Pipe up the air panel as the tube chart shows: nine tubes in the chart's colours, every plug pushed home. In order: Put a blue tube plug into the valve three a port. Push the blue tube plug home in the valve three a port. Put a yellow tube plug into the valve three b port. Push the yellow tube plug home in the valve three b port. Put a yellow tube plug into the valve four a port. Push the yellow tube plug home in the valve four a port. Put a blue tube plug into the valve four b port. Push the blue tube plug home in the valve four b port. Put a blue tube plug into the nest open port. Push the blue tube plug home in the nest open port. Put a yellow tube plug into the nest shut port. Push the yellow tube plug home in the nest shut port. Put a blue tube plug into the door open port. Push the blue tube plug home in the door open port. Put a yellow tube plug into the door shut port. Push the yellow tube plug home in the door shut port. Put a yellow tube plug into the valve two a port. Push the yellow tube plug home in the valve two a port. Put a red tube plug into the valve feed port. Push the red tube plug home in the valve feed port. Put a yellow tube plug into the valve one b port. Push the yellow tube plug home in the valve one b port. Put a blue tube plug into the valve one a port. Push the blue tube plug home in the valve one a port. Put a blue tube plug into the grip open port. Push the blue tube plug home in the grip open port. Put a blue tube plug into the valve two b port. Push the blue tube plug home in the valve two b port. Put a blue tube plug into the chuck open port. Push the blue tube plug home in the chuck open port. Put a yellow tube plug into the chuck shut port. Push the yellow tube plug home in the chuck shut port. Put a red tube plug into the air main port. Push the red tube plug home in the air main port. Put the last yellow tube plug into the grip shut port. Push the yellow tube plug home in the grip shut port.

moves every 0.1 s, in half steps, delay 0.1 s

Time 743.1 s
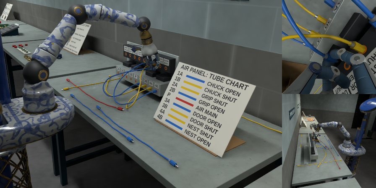C522 R519609628523596517578471556019t500528601i514503645m490500642e426538599

hold
hold
hold
hold
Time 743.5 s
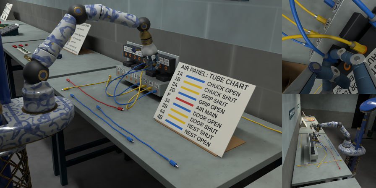C522 R519609628523596517578471556019t500528601i514503645m490500642e426537599

hold
hold
hold
hold
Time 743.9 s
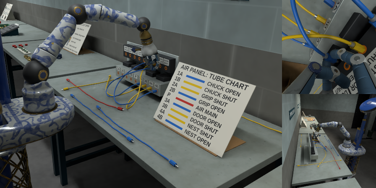C522 R519609628524596517578471556019t500528601i514503645m490500642e426537599

hold
hold
hold
hold
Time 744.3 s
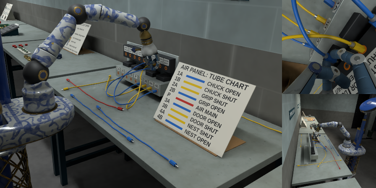C522 R519609628524596517578471556019t500528601i514503645m490500642e426537599

hold
hold
hold
hold
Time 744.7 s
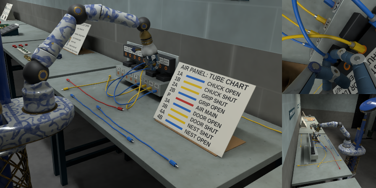C522 R519609628524596517578471556019t500528601i514503645m490500642e426537599

hold
hold
hold
hold
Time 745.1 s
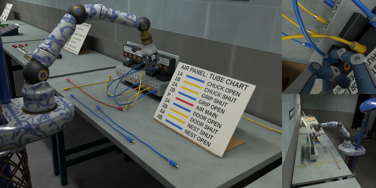C522 R519609628524596517578471556019t500528601i514503645m490499642e426537599

hold
hold
hold
hold
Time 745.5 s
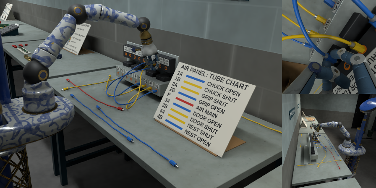C522 R519609628524596517578471556019t500528601i514503645m490499642e426537599

hold
hold
hold
hold
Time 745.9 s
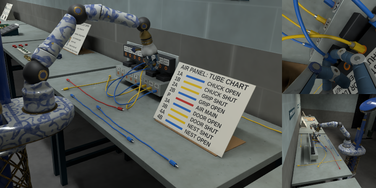C522 R519609628524596517578471556019t500528601i514503645m490499642e426537599

hold
hold
hold
hold
hold
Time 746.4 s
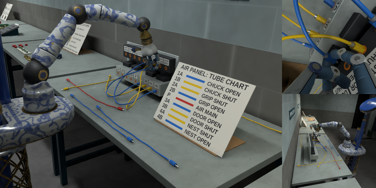C522 R519609628524596517578471556019t500528601i514503645m491499642e426537599

hold
hold
R503494508501500496500
R505488513503500490500
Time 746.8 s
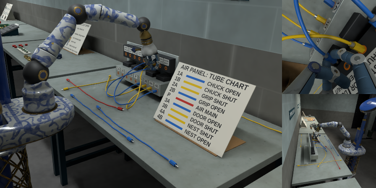C522 R519609628524596517578471556019t500528601i514503645m491499642e426537599

R506486517503500490500
R509490514502500493500
R507496508501500496500
hold
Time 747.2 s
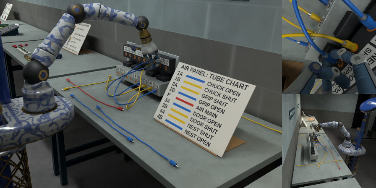C522 R520607631529594519576466555019t500528601i514503645m491499642e424537600

hold
hold
hold
hold
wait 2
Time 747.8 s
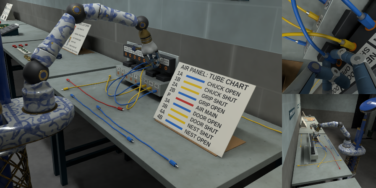C522 R521607632530593519576465555019t500528601i514503645m491499642e424537600

hold
hold
hold
hold
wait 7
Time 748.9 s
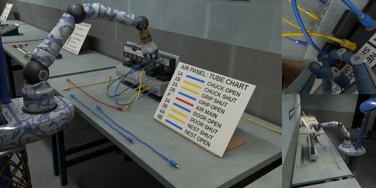C522 R521607632530594519576465555019t500528601i514503645m491499642e424537600

hold
hold
hold
hold
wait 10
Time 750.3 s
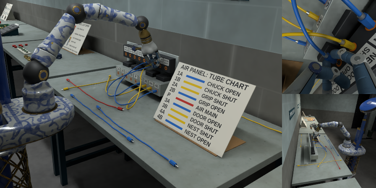C522 R521607632530594519576465555019t500528601i514503645m491499642e424537600

hold
hold
hold
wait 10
R501500502
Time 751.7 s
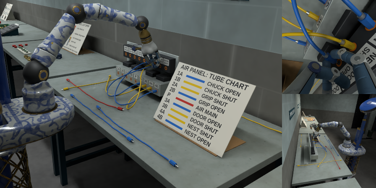C522 R521607632530594519576465555019t500528601i514503645m491499642e424537600

R501500504
hold
hold
R503500501
R503500503
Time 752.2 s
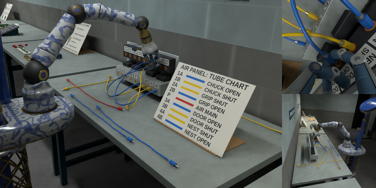C522 R521607632530594519576465555019t500528601i514503645m491499642e425537600

R503500503
R503498503
R503500501
hold
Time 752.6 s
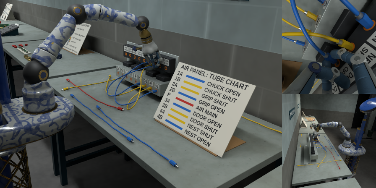C522 R522607633530594519576465555019t500528601i514503645m491499641e425538600

hold
hold
hold
hold
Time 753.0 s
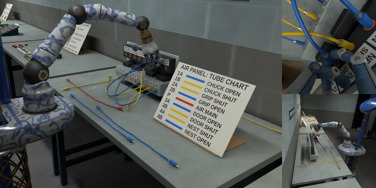C522 R522607633530594519576465555019t500528601i514503645m491498641e425538600

hold
hold
hold
hold
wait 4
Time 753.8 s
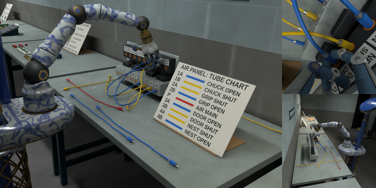C522 R522607633530594519576465555019t500528601i514504645m491498641e425538600

hold
hold
hold
hold
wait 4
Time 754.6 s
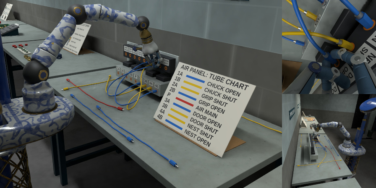C522 R522607633530594519576465555019t500528601i514504645m491498641e425538600

hold
hold
hold
hold
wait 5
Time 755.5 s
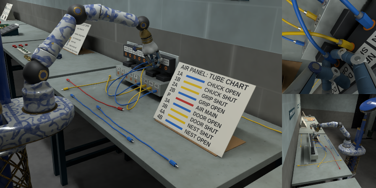C522 R522607633530594519576465555019t500528601i514504645m491498641e425538600

hold
hold
hold
hold
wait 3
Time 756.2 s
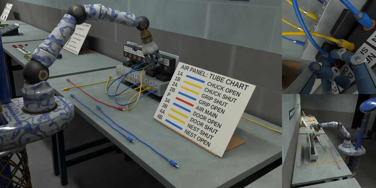C522 R522607633530594519576465555019t500528601i514504645m491498641e425538600

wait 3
R504498499
R508500497e506508504
R509500495e506508504
R508500493
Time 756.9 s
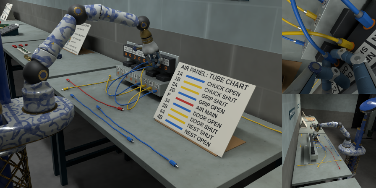C522 R522607632530594519576465555019t500528601i515502645m492497640e426539601

R507500491
R507502491
R506502494
R508502497
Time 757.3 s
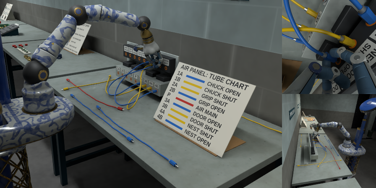C522 R523607631530594519575465555019t500528601i516500645m493498640e426539601

hold
R506500500
R507500502
R508500504
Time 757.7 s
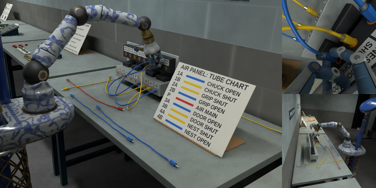C522 R524607631530594519575465555019t500528601i517499645m493498640e427539600

R510500505
R510500505502500499500
R504502501503500497500
R499502498506500494500t500499497
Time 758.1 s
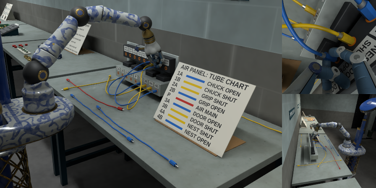C522 R525607632530593519576465555019t500528601i517498644m493498640e428540601

R499502498504500494500t500499498
Rt500499500
Rt500500502
Rt500501503
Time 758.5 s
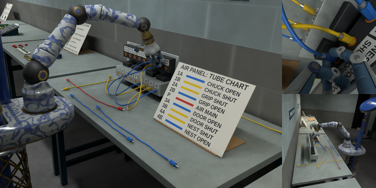C522 R525607632533592522574461554018t500527600i516499644m493498640e426538600

Ri501502499m494504503
Ri510506499m489506502
Ri509505498m490506500
R500500500t500500499i509505499m489506501
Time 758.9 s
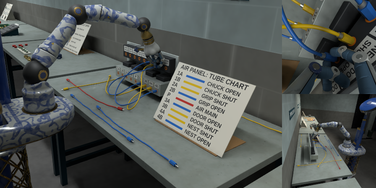C522 R525607632533592522574461554026t500528603i521501643m487502642e426538600

Rt500500498i499504502m493506503
Ri494504503m498505504
Ri492503503m502503504
Rt500500501i494502502m504501503
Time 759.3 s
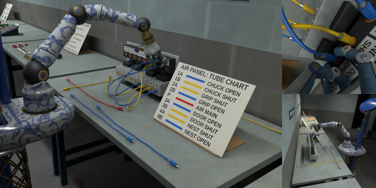C522 R525607632533592522574461554033t500528601i522507645m480509645e426538600

hold
Ri498501500
Rt500500501i498501500m501500500
Ri497502500
Ri496502500
R499498498502500499500i495502499
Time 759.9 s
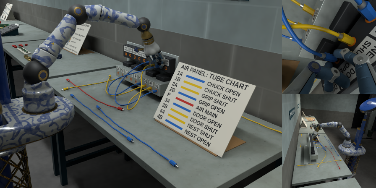C522 R525607632533592522574461554029t500529602i517510647m483509647e426538600

R487500494506500494500i495501498
R475500488511500488500i495500497
R469500485512500485500i496497497
R475500488511500488500i499495498
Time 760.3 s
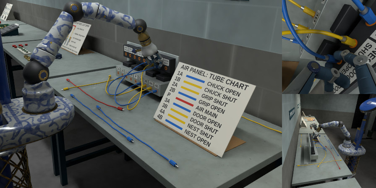C522 R521607630538589527572454552028t500529602i514511646m483509647e422534597

R485500493506500494500i503494500
Ri506495501
Ri503501502
Ri501504502
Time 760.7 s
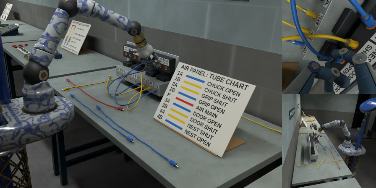C522 R519607629542586530569448550028t500529602i517505645m483509647e418529593

R500500500i499504501
Ri490497500m508496500
Ri484492493m516491493
Ri483491492m516491492
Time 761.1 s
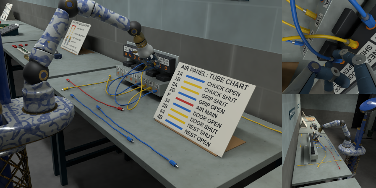C522 R519608629542586530570449550024t500528602i513507647m486508647e418529593

Ri482491488m519491488
Ri481492488m519493488
Ri481494488m520495488
Rt500500499
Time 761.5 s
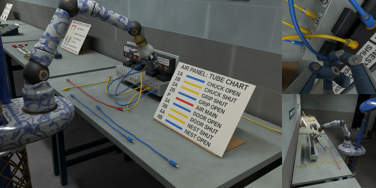C522 R519608630542586530570449550017t500528603i510502645m490502645e418529593

hold
Rm519496489
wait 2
R505500502
R513498506
R518498509
R522500509
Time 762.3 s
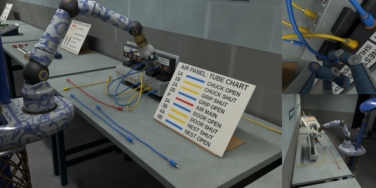C522 R520607630541586530570449550017t500529601i510498643m490498643e419530594

R523500511
R524500513
R522502514t500500499i481505492m517506493
R522502514i481507493m516508494
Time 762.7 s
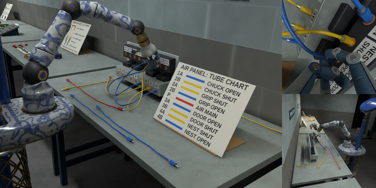C522 R523607631541586530570449550020t500528602i511492641m491492641e421532595

R517504511i480506492m518506493
Rt500500501
hold
hold
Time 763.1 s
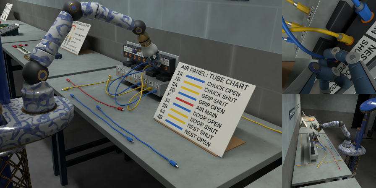C522 R524607632541586530570449550022t500529601i511490640m491490640e422533596

R500504500
R489506493
R484506491
R487506492
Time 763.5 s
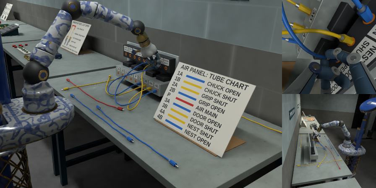C522 R522607631542586530569448550016t500528602i510497643m491497643e420531594

R492504494
R495502498
hold
R497500499
Ri499502497m500502498
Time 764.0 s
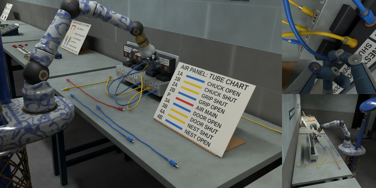C522 R521608630542586530569448550016t500529602i510501644m491501644e420530594

Rt500500501i509505499m491505499
hold
Ri509504498m491504498
Ri506505502m494505502
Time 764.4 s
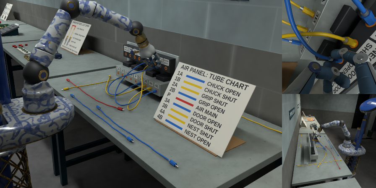C522 R521608630542586530570449550026t500529603i517505643m484505642e419530594

Rt500500498i501504503m499504503
Ri497503504m502503504
hold
hold
